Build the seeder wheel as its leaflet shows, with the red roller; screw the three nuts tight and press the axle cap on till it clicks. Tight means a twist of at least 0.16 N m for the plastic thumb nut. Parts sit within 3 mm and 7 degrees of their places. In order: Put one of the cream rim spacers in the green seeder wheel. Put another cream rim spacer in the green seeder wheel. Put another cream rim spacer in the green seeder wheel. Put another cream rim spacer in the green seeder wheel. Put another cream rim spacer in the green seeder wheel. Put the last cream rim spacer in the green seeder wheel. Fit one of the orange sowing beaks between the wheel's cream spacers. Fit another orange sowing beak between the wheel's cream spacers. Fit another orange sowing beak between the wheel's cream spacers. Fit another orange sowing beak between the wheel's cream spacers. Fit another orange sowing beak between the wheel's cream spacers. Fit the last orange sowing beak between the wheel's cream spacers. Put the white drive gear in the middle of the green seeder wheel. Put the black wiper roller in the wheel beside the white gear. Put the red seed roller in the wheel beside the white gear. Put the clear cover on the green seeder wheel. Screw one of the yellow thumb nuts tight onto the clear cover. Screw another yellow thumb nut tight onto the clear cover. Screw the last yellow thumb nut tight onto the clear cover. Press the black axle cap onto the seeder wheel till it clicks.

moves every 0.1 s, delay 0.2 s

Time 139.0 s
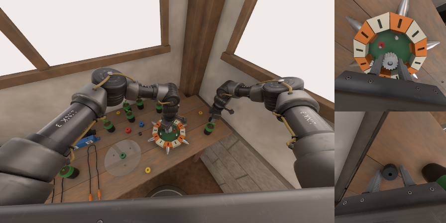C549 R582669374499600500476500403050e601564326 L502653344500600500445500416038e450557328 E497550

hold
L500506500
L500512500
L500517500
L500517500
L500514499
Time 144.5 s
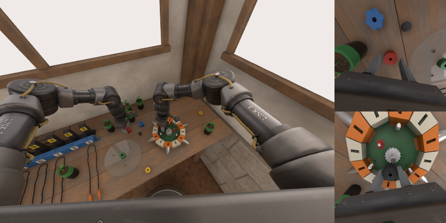C549 R493657350500600500477500403038e545561333 L431664352500600500494500400050e392561320 E497550

R500506500 L500506500
R500505500 L500505500
R500505500 L500505500
R500505500 L500506500
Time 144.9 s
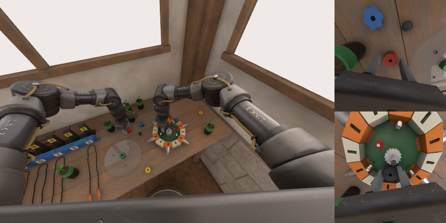C549 R493660350500600500477500403038e544562332 L431666352500600500495500400050e392562319 E497550

R500506500 L500506500
R500506500 L501505500
hold
hold
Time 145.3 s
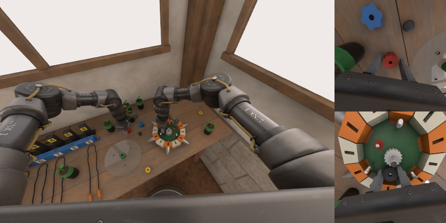C549 R493662350500600500477500403038e544564332 L431668352500600500494500400050e393564319 E497550

hold
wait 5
R500500500500500500512 L500500500500500500460
L500500500500500500460
L500500500500500500460
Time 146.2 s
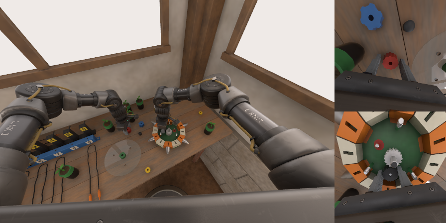C549 R493662350500600500477500403038e544565332 L431669352500600500494500400050e393564320 E497550

L500500500500500500490
R501496500 L500496500500500500490
R501486500 L500486499499500500490
R503473502500499500500 L500471500
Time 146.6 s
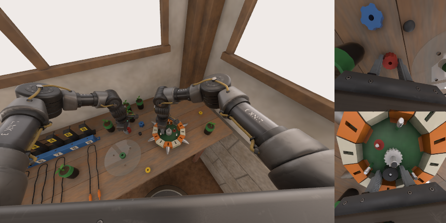C549 R493662350500600500477500403050e544565332 L431669352500600500494500400038e393564319 E497550

R509459504500496500500 L501454500
R521457511500492500500 L509445500
R539469521500490500500 L527448498
R554485530500489500500 L547460498e528475514
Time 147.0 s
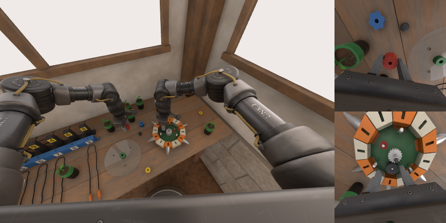C549 R495653351500600500479500402050e547558333 L431659352500600500494500400038e391558319 E497550

R563495535500490500500 L563478498e544488519
R564499536499490500500 L570493498e554497520
R563500536500490500500 L572500497e560501518
R560500534500490500500 L571500497e564494515
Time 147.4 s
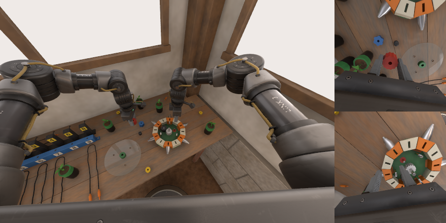C549 R516644363500600500495500400050e562549335 L450642351500600500494500400038e399547323 E497550

R560500534500490500500 L571500497e566495511
R561499534500490500500 L572499497
R563501535500490500500 L573500497
R558507533501490500500 L571503497
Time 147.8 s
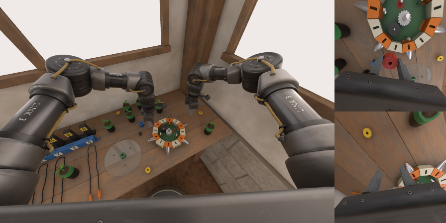C549 R541645377500600500509500400050e575548335 L478643350500600499494499400038e424547330 E497550

R549520528501490499500 L564509497
R535531520501490499500 L553517498
R518534510500492500500 L532524499
R505530504500495500500 L514526500
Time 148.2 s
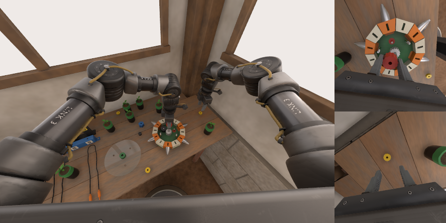C549 R562650389500600500522500403050e578551334 L505645349500600499494499400038e450551328 E497550

R499521501 L502520500
R498513500 L499513500
hold
R500502499
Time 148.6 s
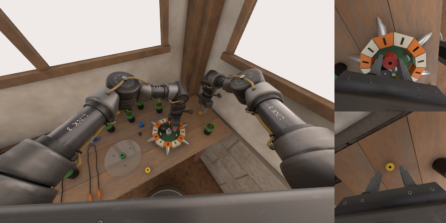C549 R565661390500600499528500404050e573562334 L511654348500600499494499400038e461558325 E497550

hold
hold
hold
L499500500
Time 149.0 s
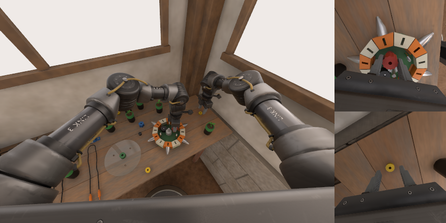C549 R565661390500600500528500404050e573563334 L511655349500600499494499400038e461559325 E497550

hold
L499502500
L499504500
L499505500
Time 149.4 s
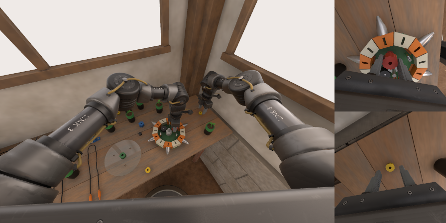C549 R565661390500600500528500404050e573563334 L511655349500600499494499400038e461559325 E497550

L499505500
L500506500
L500506500
L499506500
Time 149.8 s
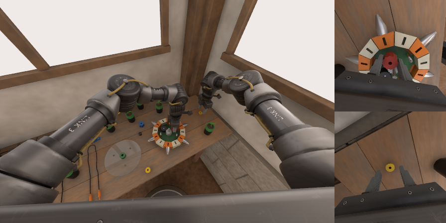C549 R565661390500600500528500404050e573563334 L511657349500600499494499400038e462561325 E497550

L499505500
L499506500
L499506500
L499506500
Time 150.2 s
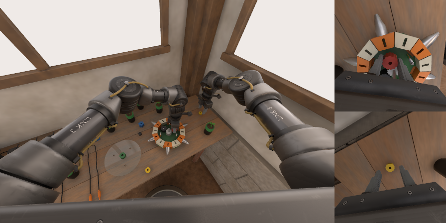C549 R565661390500600500528500404050e573563334 L511659349500600499494499400038e462562324 E497550

L499506500
L499506500
L499505500
L499503500
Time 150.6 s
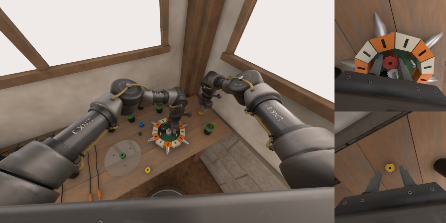C549 R565661390500600500528500404050e573563334 L511662349500600499494499400038e462564324 E497550

hold
hold
L499500500500500500512
hold
hold
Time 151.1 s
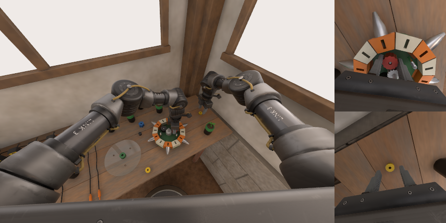C549 R565661390500600500528500404050e573563334 L511663349500600499494499400038e463565324 E497550

hold
L501496499
L500488500501500501500
L498476499501501501500e495479505
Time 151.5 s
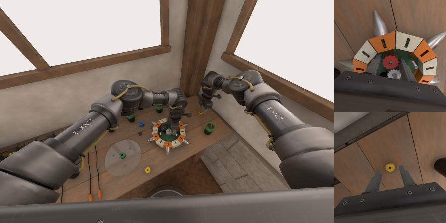C549 R565661390500600500528500404050e573563334 L511663349500600499494499400050e463565324 E497550

L492463497501504500500e483468509
L481460490500508500500
L464469482500510500500
L449483474499510500500
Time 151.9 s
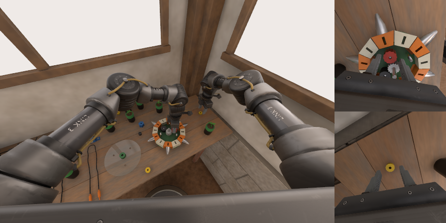C549 R565661390500600500528500404050e573563334 L510654348499600501492501400050e460558325 E497550

L441494470499510500500
L440498469499509500500e438493503
L440500468499509500500e440493499
L440500468499509500500
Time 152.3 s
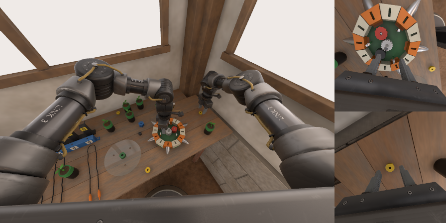C549 R565661390500600500528500404050e573563334 L493645340500600501479501402050e439550330 E497550

L441500468499510500500
L440501468499510501500
L440501469500509501500
L440501469500509500500e443498480
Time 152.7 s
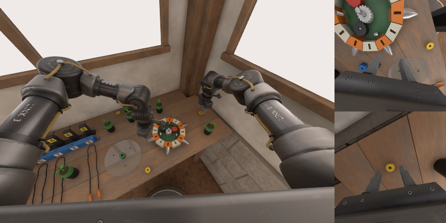C549 R565661390500600500528500404050e573563334 L469645328500600501467501406050e415548328 E497550

L441502469499509500500e442500476
L447508472499510500500e448505476
L457522477499510500500
L470533484500509501500
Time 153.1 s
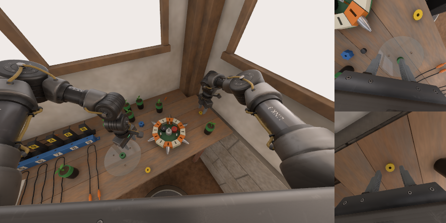C549 R565661390500600500528500404050e573562334 L446645315500600501455501411050e393547321 E497550

L484532492500506501500
L495526498500504500500
L500518500
L501511500
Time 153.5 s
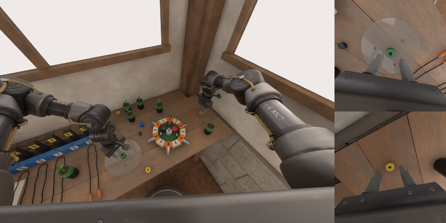C549 R566661390500600500528500404050e574562334 L433656309500600501445500417050e381556314 E497550

hold
hold
hold
hold
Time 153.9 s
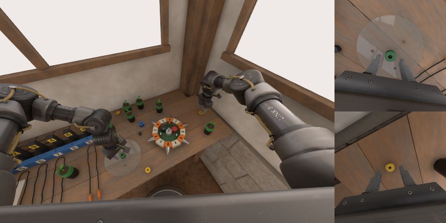C549 R565661390500600500528500404050e573562334 L432661309500600500443500418050e380560313 E497550

hold
L499508500
L499515500500499501500
L499520499
L500517500500500500500
